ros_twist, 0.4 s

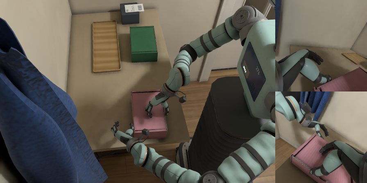R 419 34 946, -11 25 -96, 99 4 -11, 54, tips 13 6 105, 18 73 105, 4 72 105. L 568 67 919, -8 -90 -42, -100 9 0, 46, tips 13 -10 104, 18 -69 105, 4 -68 105. Base. Camera 514 599 1881, -1 -59 -80, -100 2 -1

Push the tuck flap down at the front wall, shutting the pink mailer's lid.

right_twist: {linear: {x: 0.004, y: -0.009, z: 0.066}, angular: {x: 0.00, y: 0.00, z: 0.00}}
right_gripper: {position: 0.033}
right_thumb: {thumb_x: -0.001, thumb_y: 0.033, thumb_z: 0.000}
right_index: {index_x: 0.000, index_y: -0.032, index_z: 0.000}
right_middle: {middle_x: 0.002, middle_y: -0.032, middle_z: 0.000}
left_twist: {linear: {x: 0.019, y: 0.086, z: 0.060}, angular: {x: 0.00, y: 0.00, z: 0.00}}
left_gripper: {position: 0.047}
left_thumb: {thumb_x: 0.000, thumb_y: 0.001, thumb_z: 0.003}
left_index: {index_x: 0.000, index_y: 0.000, index_z: 0.000}
left_middle: {middle_x: 0.000, middle_y: 0.000, middle_z: 0.000}
cmd_vel: {linear: {x: 0.000, y: 0.000}, angular: {z: 0.000}}
